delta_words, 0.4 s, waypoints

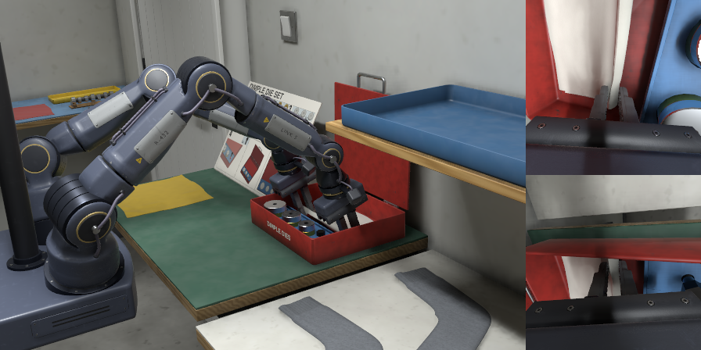R 164 638 1404, 27 95 15, -84 31 -45, 15. L 68 639 1585, 27 95 14, -84 31 -45, 15. Base. Camera 1514, -2 32 95, 100 6 0

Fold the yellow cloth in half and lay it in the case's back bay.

R left 30 up 70 near 13 tipnear 1 tipleft 1 L left 29 up 69 near 14 tipnear 1 tipleft 2 B500500500
